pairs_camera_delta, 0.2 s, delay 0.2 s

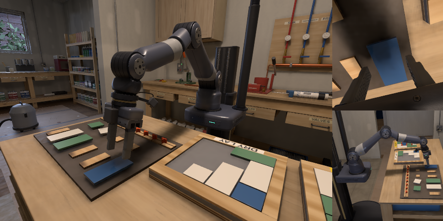R -129 105 447, -15 98 11, 76 19 -63, 61. Base. Camera 290, 2 -96 -27

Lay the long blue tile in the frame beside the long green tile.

position x=-6 y=+27 z=+2 | base forward=+0 left=+0 turn_left=+0.0
